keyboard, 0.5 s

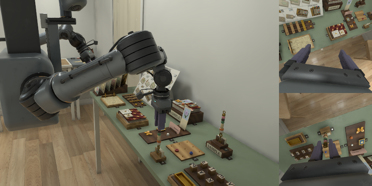R 93 417 847, 0 100 0, -31 0 95, 24. L -259 293 1358, 58 81 -10, -9 -5 -99, 94. Base. Camera 572, 1 31 95, 100 -2 0

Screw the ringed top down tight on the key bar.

R> r24 z16
